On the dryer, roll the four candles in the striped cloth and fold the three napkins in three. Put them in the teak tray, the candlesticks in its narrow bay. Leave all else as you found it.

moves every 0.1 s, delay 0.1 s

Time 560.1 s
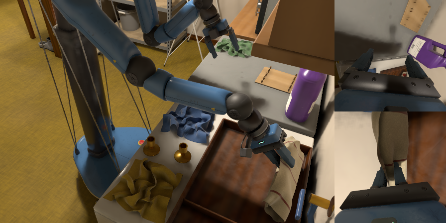C542 R587665373566567466441574531023e478622433 L561650506547585475579448469090e483653552

hold
R500499500
hold
hold
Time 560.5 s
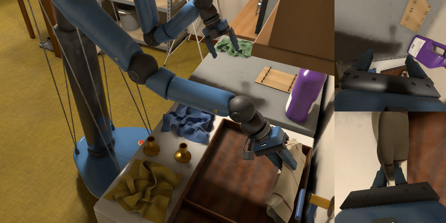C542 R588666373566567466441574531023e480620432 L561650506547585475579448469090e483653552

hold
R500501500
R501503500
R501504500
R501505500
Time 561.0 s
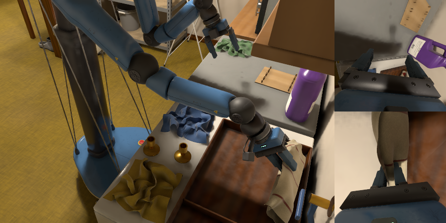C542 R588668373566567466441574531023e480619431 L561650506547585475579448469090e483653552

R501506500
R500506500
R500506500
R499507500
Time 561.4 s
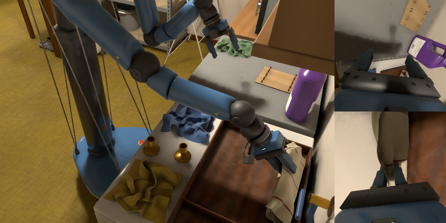C542 R589671373566567466441574531023e481617431 L561650506547585475579448469090e483653552

R499506501
R498506501499500499500
R496505502
R494506503499500498500
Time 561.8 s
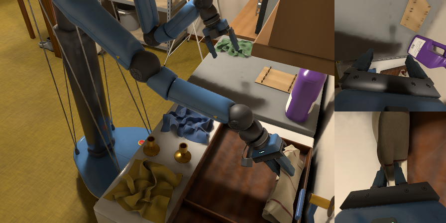C542 R589674373566566465441575530023e481617431 L561650506547585475579448469090e483653552

R494506503
R494506503499500499500
R494505503499500498500
R494506503499500498500
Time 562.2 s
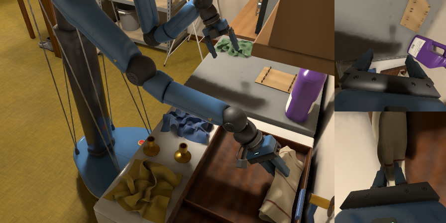C542 R586677374568564464443577529023e478622433 L561650506547585475579448469090e483653552

R495506502499500498500
R495505503499500498500
R495504503499500498500
R495504503
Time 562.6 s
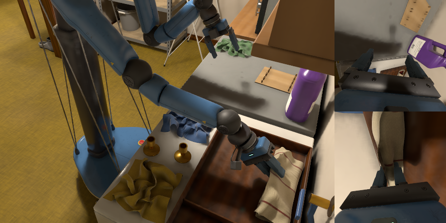C542 R584679375570562463445579528023e475626434 L561650506547585475579448469090e483653552

R496503502499500499500
R498501501
R499500501500500499500
hold
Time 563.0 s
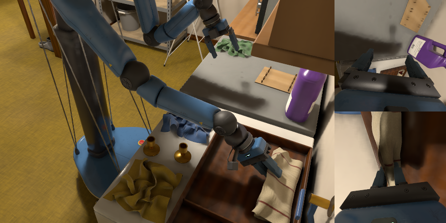C542 R583681376571560463446580528023e473629436 L561650506547585475579448469090e483653552

hold
hold
hold
hold
hold
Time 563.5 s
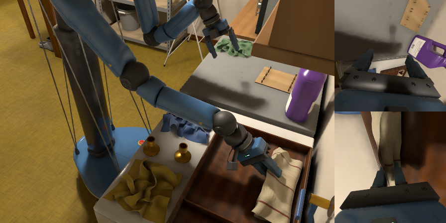C542 R582681376571560463447580528023e472629436 L561650506547585475579448469090e483653552

R500500500
R499502500
R498503501
R498503501
R499502501
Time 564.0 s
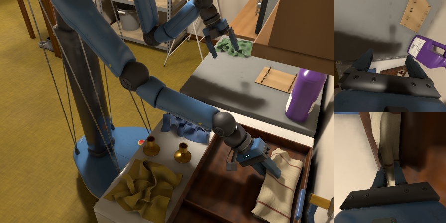C542 R582682376571560463447580528023e472629436 L561650506547585475579448469090e483653552

R499503501
R499503501
R499503500
R499503500
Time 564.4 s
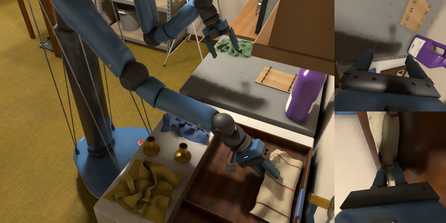C542 R582683376571560463447580528023e472630436 L561650506547585475579448469090e483653552

R499503500
R498503501
R498503501
R499503501
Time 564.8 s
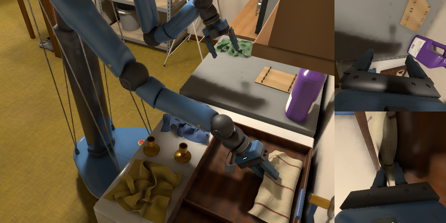C542 R581684376571560463447580528023e472630436 L561650506547585475579448469090e483653552

hold
hold
hold
R500500500
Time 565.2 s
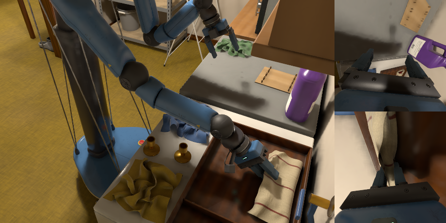C542 R581684376571559463447580527023e472630436 L561650506547585475579447469090e483653552

R500496500
hold
R500497500
hold
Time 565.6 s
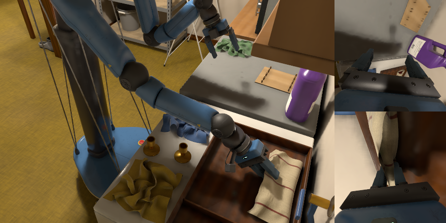C542 R581684376571560463447580528023e472630436 L561650506547585475579448469090e483653552

hold
R500499500
R500499500500500500515
R501499500
hold
R501498500
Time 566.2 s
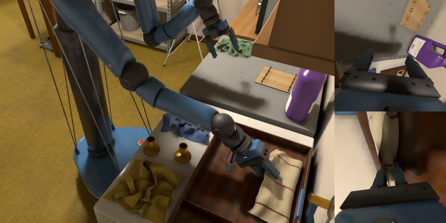C542 R582683376571560463447580528029e472630436 L561650506547585475579448469090e483653552

R500499500
hold
R500498499
hold
